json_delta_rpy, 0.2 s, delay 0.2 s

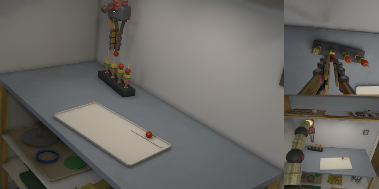R 788 281 175, 0 1 -100, 37 -93 -1, 9. Base. Camera 122 -1260 691, 43 81 -40, 90 -42 12

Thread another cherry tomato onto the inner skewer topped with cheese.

{"arm": {"position": {"x": -0.8, "y": 0.4, "z": -9.1}}}
